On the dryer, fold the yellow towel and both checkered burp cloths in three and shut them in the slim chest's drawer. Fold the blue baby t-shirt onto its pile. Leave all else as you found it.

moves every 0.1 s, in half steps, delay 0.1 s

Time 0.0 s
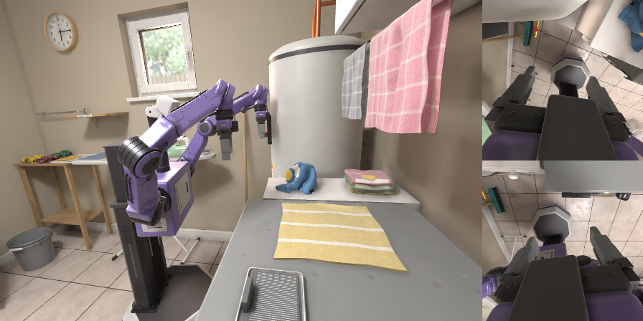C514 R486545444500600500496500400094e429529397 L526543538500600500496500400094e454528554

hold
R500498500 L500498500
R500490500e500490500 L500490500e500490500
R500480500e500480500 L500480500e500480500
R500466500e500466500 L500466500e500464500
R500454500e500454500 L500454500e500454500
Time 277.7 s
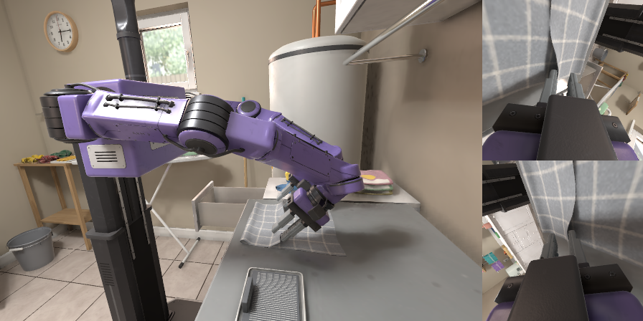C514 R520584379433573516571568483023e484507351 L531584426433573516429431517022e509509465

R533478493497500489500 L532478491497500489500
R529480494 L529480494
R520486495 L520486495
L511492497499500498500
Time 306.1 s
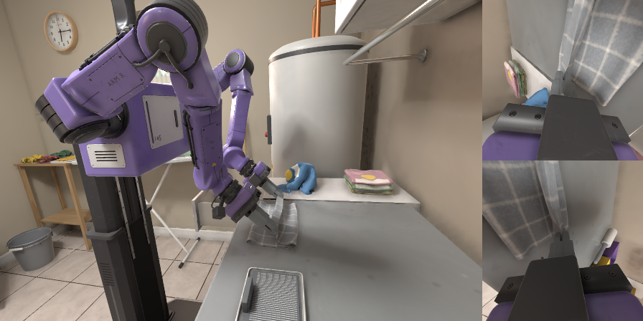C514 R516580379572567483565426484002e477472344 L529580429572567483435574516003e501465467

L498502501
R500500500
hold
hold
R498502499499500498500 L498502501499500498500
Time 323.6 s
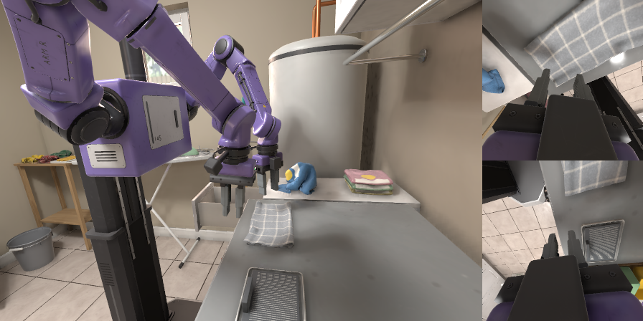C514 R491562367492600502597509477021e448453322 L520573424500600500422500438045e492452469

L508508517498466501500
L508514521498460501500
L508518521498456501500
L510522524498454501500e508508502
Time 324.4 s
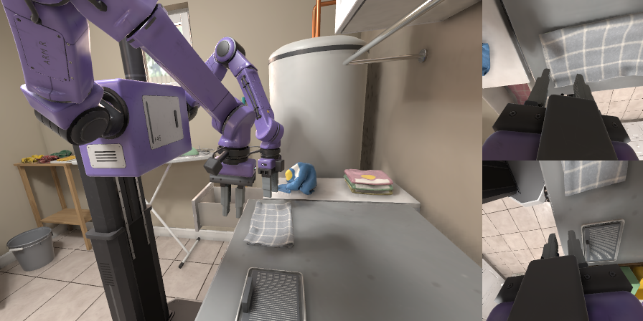C514 R491562367492600502597509477021e448453322 L522579430498600497453497412045e494454469

L508542521496454501500
L507542519496460501500
L506538514498468501500
L503526511
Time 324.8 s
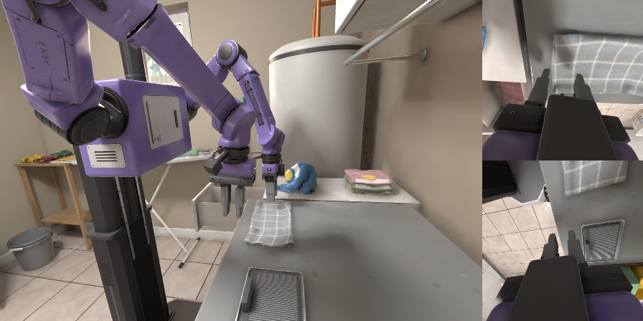C514 R491562367492600502597509477021e448453322 L523585433498600495474495404045e496457467

L501514504500490500500
hold
hold
L500500500
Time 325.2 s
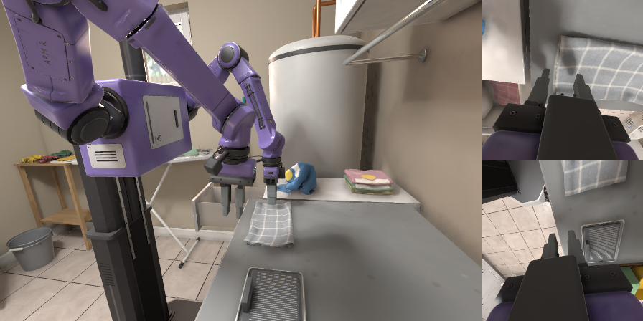C514 R491562367492600502597509477021e448453322 L523587433498600495478495403045e496459467

hold
R500500500
L500504500
L500508500
L500514500
L502518501
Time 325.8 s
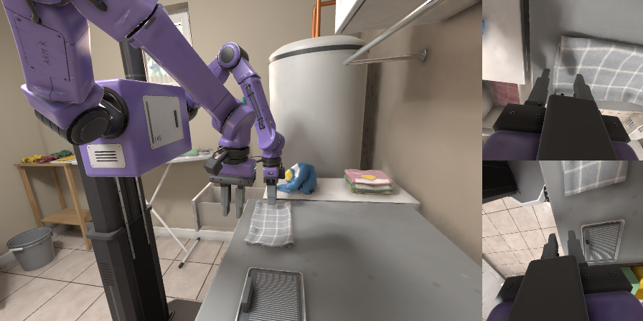C514 R491562367492600502597509477021e448453322 L523587433498600495478495403045e497459466

L502520501
L502522501
L500520500
L500516500
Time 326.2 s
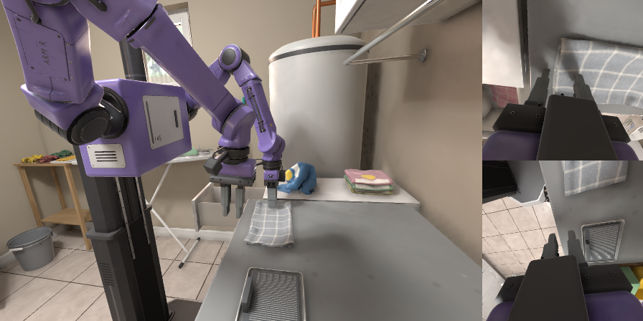C514 R491562367492600502597509477021e448453322 L524590433498600495478495403045e498462465

L500510500
hold
L500504500500500500493
hold
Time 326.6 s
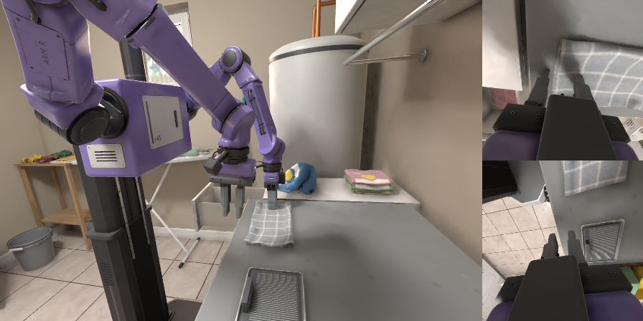C514 R491562367492600502597509477021e448453322 L524591433499600495478495403045e498462465

hold
hold
L498504499500500500492
hold
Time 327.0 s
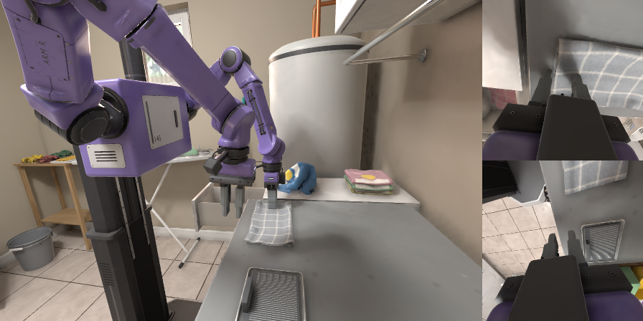C514 R491562367492600502597509477021e448453322 L524591433499600495478495403030e498462465

L499504498500500500494
hold
L499504498500500500494
hold
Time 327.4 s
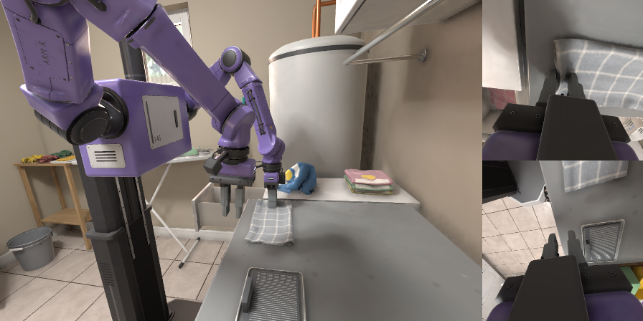C514 R491562367492600502597509477021e448453322 L524591433499600494478494403018e498462465

L498504499502500501493
L499504498
L499504498502500501496
hold
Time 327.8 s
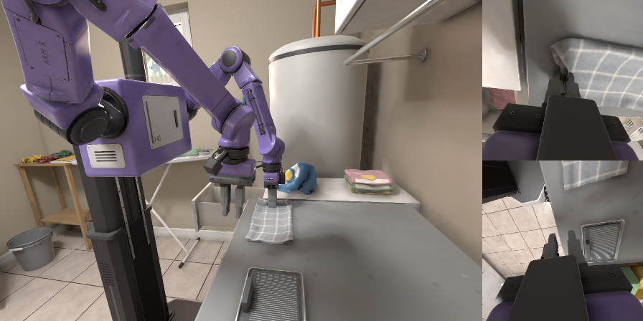C514 R491562367492600502597509477021e448453322 L524591433499600495478495403010e498462464

L499504498500500500495
L499504498500500500495
hold
L499504498
hold
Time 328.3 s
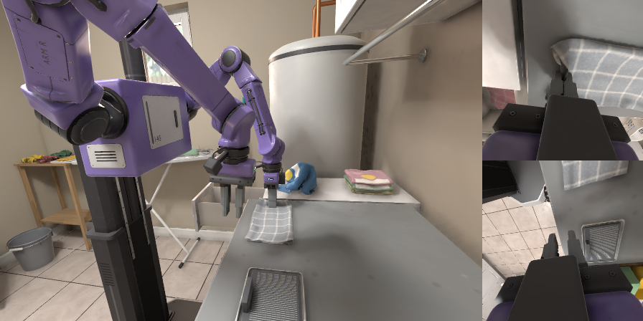C514 R491562367492600502597509477021e448453322 L523591432499600495478495403006e498462464

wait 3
L497494495504500499500
L496484491511500499500
L496468486518500497500
L495454482523500494500
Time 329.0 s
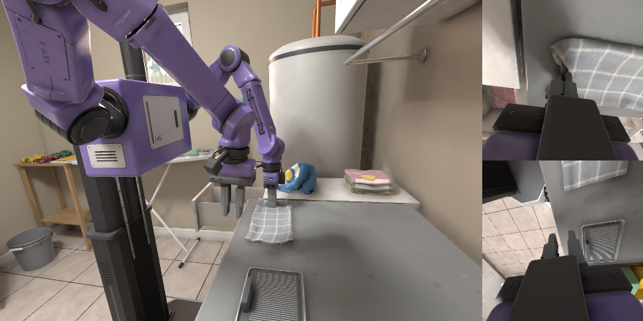C514 R491562367491600502597509477021e448453322 L523589431500600500478500402006e496461461

L492444479520500495500
L490438478516502496500e459466478
L490436478511502497500e471466500
L491438481509502498500
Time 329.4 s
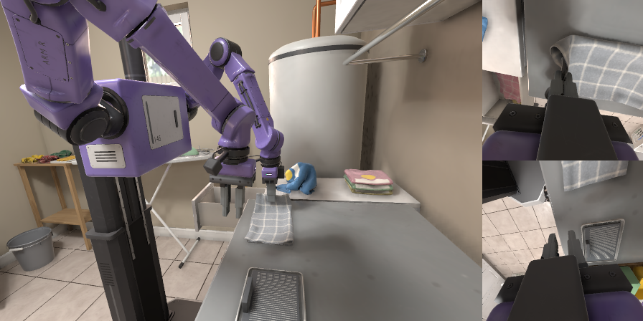C514 R491562367492600502597509477021e448453322 L522581428502600508478508403006e489456456

L492446483509502498500
L494456486
L496470491
L497484495
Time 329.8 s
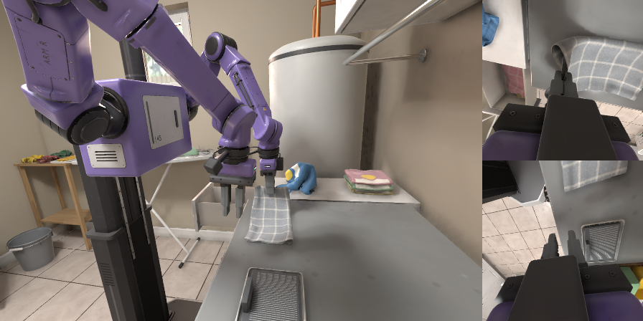C514 R491562367492600502597509477021e448453322 L521574426503599512477512403006e486452457

hold
hold
hold
hold
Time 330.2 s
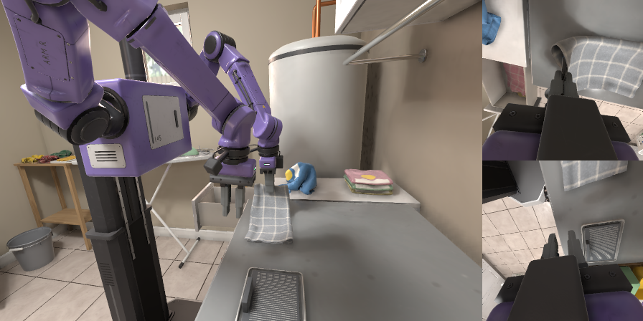C514 R491562367492600502597509477021e448453322 L521573425503599512477512403006e485451457

L497484495500502500500
L495464490
L490434485500504500500
L486412483500506500500
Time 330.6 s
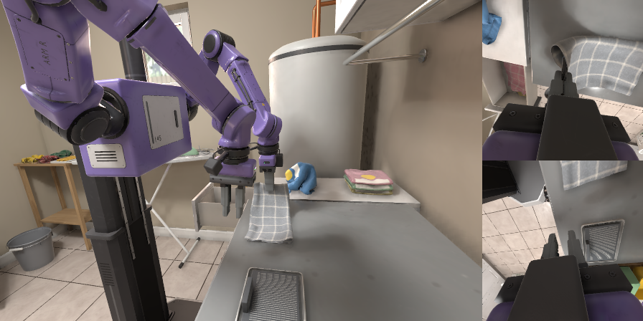C514 R491562367492600502597509477021e448453322 L520567424503599512476512404006e484449458

L483392487495512503500
L481382494491516504500
L479378502486520506500e470444597
L478380510483522508500e473450607
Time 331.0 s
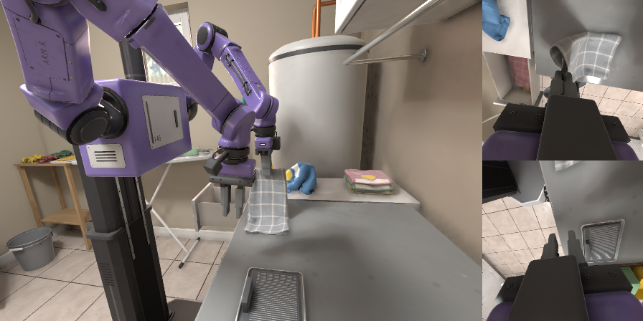C514 R491562367492600502597509477021e448453322 L518552423503600508469508405006e478441467

L477398516485526508500e481464607
L475418520485530508500e488476599
L478438525487536509500
L479452529489540509500
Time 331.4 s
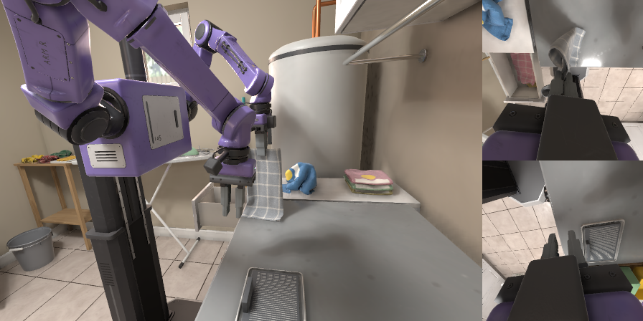C514 R491562367492600502597509477021e448453322 L514538425500600499456499410006e475436482

L481462538491542510500
L483470545491542508490
L481474551491542508500
L482478555491542508500
